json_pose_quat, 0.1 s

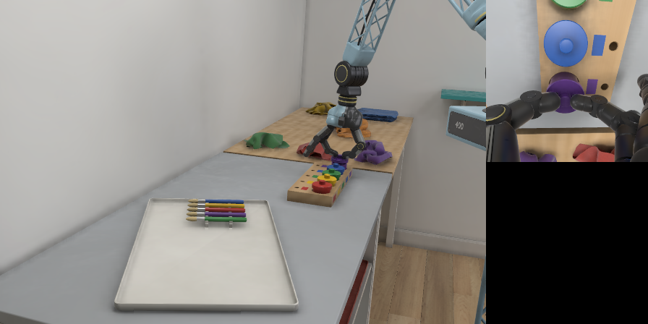R 314 -510 72, 5 -4 -100, 86 -50 6, 12, tips 0 -21 158, 30 105 171, 0 14 160, -30 105 171. Base. Camera 962 1182 510, -18 -95 -25, -98 18 4
{"arm": {"position": [0.314, -0.510, 0.072], "rotation": [0.027, 0.867, 0.497, 0.011], "gripper": 0.012, "thumb": [0.000, -0.021, 0.158], "index": [0.030, 0.105, 0.171], "middle": [0.000, 0.014, 0.160], "ring": [-0.030, 0.105, 0.171]}, "base": [0.000, 0.000, 0.000]}

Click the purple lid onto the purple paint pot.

{"arm": {"position": [0.311, -0.509, 0.068], "rotation": [0.058, 0.866, 0.496, 0.033], "gripper": 0.000, "thumb": [0.000, -0.018, 0.157], "index": [0.030, 0.106, 0.170], "middle": [0.000, 0.010, 0.158], "ring": [-0.030, 0.107, 0.170]}}
